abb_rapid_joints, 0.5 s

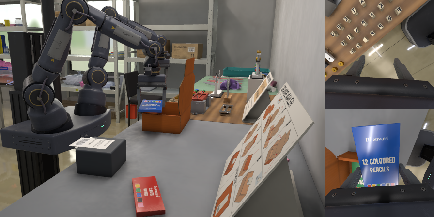R joints -40 39 -11 89 -11 65 110, 447 3 942, -1 0 -100, -96 -28 1, 89. L joints 46 4 6 96 -17 67 -81, 311 505 972, 0 0 -100, -71 -71 0, 70. Torso joints 456. Base. Camera 837 -1050 1195, -30 92 -24, 95 31 1
T_ROB_R: MoveAbsJ [-39.9,38.6,-11.0,88.6,-11.4,64.6,110.1], vmax, fine, tool0;
T_ROB_R: g_MoveTo 89.2;
T_ROB_L: MoveAbsJ [46.4,4.1,5.7,96.3,-17.0,66.8,-80.9], vmax, fine, tool0;
T_ROB_L: g_MoveTo 70.1;
Set_torso [455.6];
Set_base [0.0,0.0,0.0];

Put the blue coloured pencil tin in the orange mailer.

T_ROB_R: MoveAbsJ [-45.7,55.4,-11.8,66.8,-6.2,70.8,125.9], vmax, fine, tool0;
T_ROB_R: g_MoveTo 79.3;
T_ROB_L: MoveAbsJ [46.4,4.0,5.7,96.3,-16.9,66.9,-80.9], vmax, fine, tool0;
